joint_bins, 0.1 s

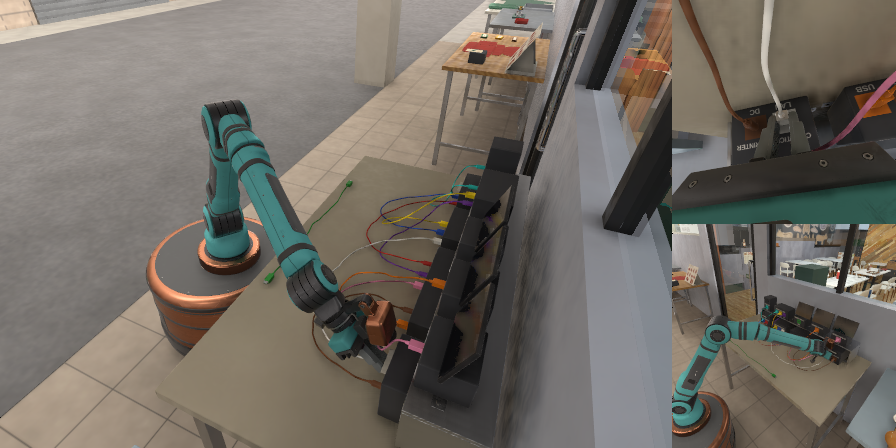R joints 49 27 84 44 39 -64, 769 -667 46, 70 -15 -69, 21 98 0, 15. Camera 774 -1182 783, -17 79 -60, 98 22 1

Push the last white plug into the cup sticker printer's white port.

128 128 127 128 128 129 0
